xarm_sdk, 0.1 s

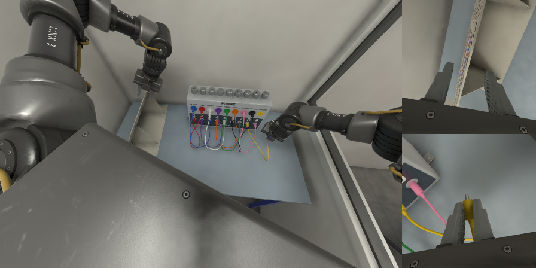R 629 -126 977, 45 -6 -89, -13 -99 0, 13. L 436 523 1140, -22 45 -87, 38 -78 -50, 44. Base. Head 28 58. Camera 110 31 1609, 46 25 -85, 47 -88 0
right.set_servo_cartesian([628.6, -125.5, 976.6, -179.9, -27.3, -7.8])
right.set_gripper_position(98)
left.set_servo_cartesian([436.2, 522.9, 1140.4, -150.1, -0.3, 26.1])
left.set_gripper_position(338)
base.move(0.0, 0.0, 0.0)
head.move(28.0, 58.3)

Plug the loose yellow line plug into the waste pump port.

right.set_servo_cartesian([651.3, -86.7, 1010.3, -179.9, -28.4, 8.7])
right.set_gripper_position(3)
left.set_servo_cartesian([436.7, 524.1, 1139.6, -150.2, -0.3, 26.1])
head.move(28.0, 58.1)
